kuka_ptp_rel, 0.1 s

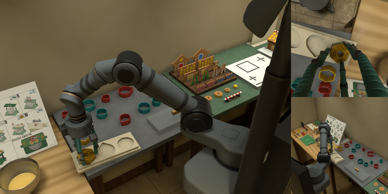R joints -14 -27 45 85 -15 59 -18, 535 316 39, -1 0 -100, -68 74 0, 69. Torso joints 723. Base. Camera -233 677 944, 59 -53 -61, -68 -73 -2

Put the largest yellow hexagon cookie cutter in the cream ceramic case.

PTP_REL {A1 -0.06, A2 0.08, A3 -0.48, A4 -0.10, A5 -0.21, A6 0.69, A7 -0.22}
GRIP(76.0)
